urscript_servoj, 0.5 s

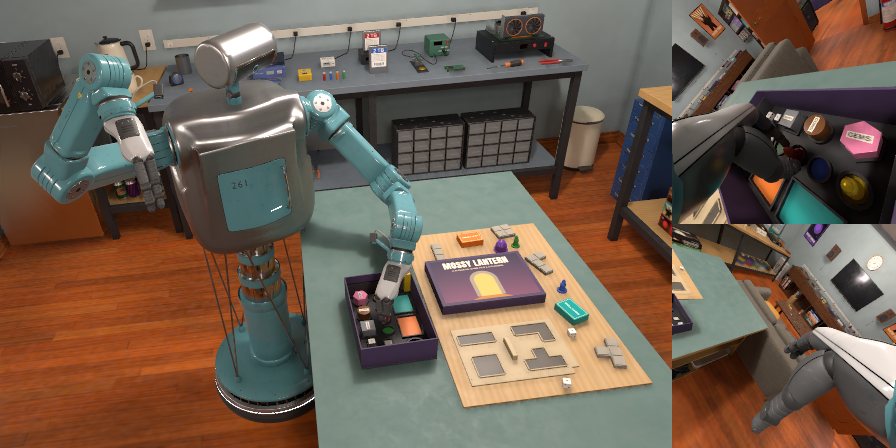R joints 114 45 -50 92 76 -115 38, 489 -287 474, 0 0 -100, 100 0 0, 96, tips 15 -12 123, 21 106 124, 4 106 125. L joints 51 27 -37 79 59 -67 -22, 586 161 28, 0 -3 -100, -67 74 -2, 13, tips 15 -27 124, 15 -66 126, 7 -44 69. Torso joints 307. Base. Camera 1437 -329 958, -76 33 -56, 44 90 -6
servoj([1.9924, 0.7906, -0.8770, 1.6039, 1.3189, -2.0046, 0.6711]) # right
rq_move(0) # right
set_thumb([0.015, -0.012, 0.123]) # right
set_index([0.021, 0.106, 0.124]) # right
set_middle([0.004, 0.106, 0.125]) # right
servoj([0.8844, 0.4667, -0.6496, 1.3735, 1.0223, -1.1747, -0.3839]) # left
rq_move(220) # left
set_thumb([0.015, -0.027, 0.124]) # left
set_index([0.015, -0.066, 0.126]) # left
set_middle([0.007, -0.044, 0.069]) # left
set_torso([0.307])
set_base([0.000, 0.000, 0.0000])

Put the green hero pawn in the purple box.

servoj([0.9280, 0.4849, -0.6357, 1.4315, 1.0364, -1.2489, -0.3343]) # left
set_thumb([0.016, -0.027, 0.124]) # left
set_middle([0.006, -0.044, 0.073]) # left
set_base([0.000, 0.000, 0.0001])
